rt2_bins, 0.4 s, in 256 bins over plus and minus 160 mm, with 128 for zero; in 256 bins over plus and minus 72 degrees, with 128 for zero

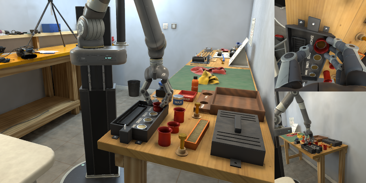R 304 327 78, 2 4 -100, 27 96 5, 56, tips 0 -37 176, 30 27 178, 0 42 178, -30 25 177. Base. Camera 1283 177 440, -95 5 -30, 6 100 0

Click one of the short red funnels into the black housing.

0 121 104 137 127 129 128 142 128 123 128 128 139 128 128 129 128 128 140 129 128 128 128
